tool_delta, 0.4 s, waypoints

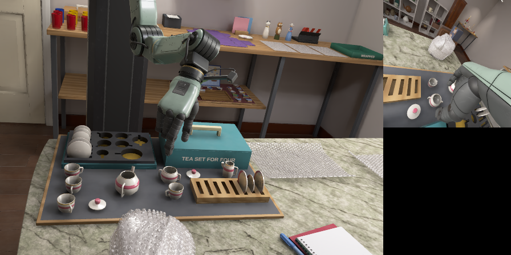R 25 434 809, 0 100 0, -42 0 -91, 47, tips 19 11 148, 19 101 150, 8 52 90, -13 48 79. Base. Camera 557, 6 43 90, 99 -14 0

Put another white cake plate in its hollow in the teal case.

R620466500500500450501t500499500i500500500m500500500r500501500 B500500500
